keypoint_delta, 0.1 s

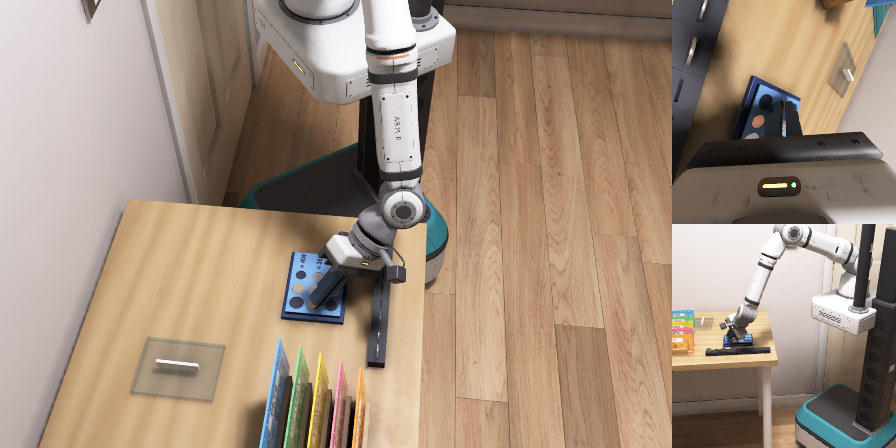R -25 1086 707, -59 74 -33, -64 -67 -37, 5. Base. Camera 1123, 0 78 62, 100 0 0

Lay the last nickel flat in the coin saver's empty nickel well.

R500500500507507504494492496
